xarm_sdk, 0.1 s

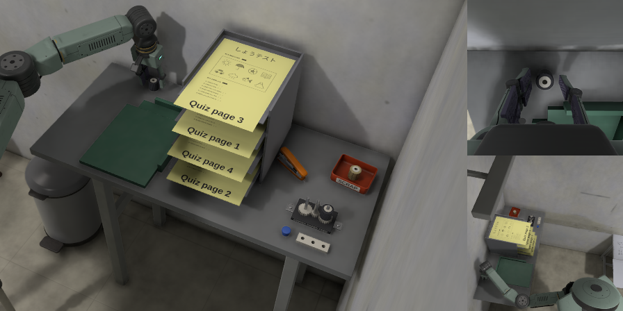R 694 508 837, 10 12 -99, 80 -60 0, 52. Base. Camera 581 -821 1982, 19 63 -75, 97 -23 5
arm.set_servo_cartesian([693.7, 508.0, 836.7, 179.9, -9.0, 53.1])
arm.set_gripper_position(366)
base.move(0.0, 0.0, 0.0)

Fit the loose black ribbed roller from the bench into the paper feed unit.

arm.set_servo_cartesian([693.7, 508.1, 836.6, 179.9, -9.0, 53.1])
arm.set_gripper_position(83)
base.move(0.1, -0.1, 0.0)
